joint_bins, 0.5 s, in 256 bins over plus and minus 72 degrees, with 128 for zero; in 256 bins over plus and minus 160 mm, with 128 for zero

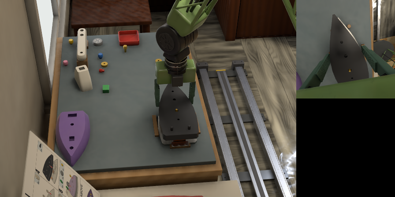R joints -3 31 124 -1 24 44, 690 33 72, 0 0 -100, -65 -76 0, 92. Torso joints 586. Base. Camera -36 906 1054, 53 -55 -65, -72 -69 0

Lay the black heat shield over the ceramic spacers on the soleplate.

128 130 129 128 126 128 205 128 128 128 128
